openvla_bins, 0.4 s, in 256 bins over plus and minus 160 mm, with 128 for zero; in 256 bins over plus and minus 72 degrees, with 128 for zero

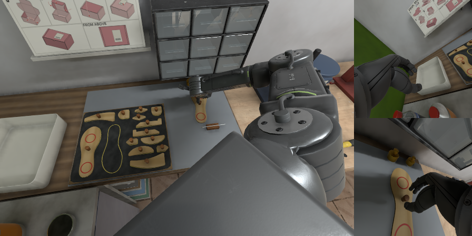R 119 -96 813, 0 56 83, 51 -71 48, 30, tips 12 18 104, 20 60 106, 5 60 105, -8 33 55, -18 33 50. L -483 196 250, -14 27 95, 40 90 -19, 30, tips 13 -18 105, 20 -61 106, 6 -61 106, -8 -34 55, -18 -33 50. Base. Head -40 56. Camera 681, 0 -56 -83

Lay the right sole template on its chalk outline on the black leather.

128 129 128 128 127 128 96 128 128 128 128 128 128 128 128 128 128 128 128 128 128 128 128 128 128 128 128 128 96 128 128 128 128 128 128 128 128 128 128 128 128 128 128 128 128 128 128 128 128
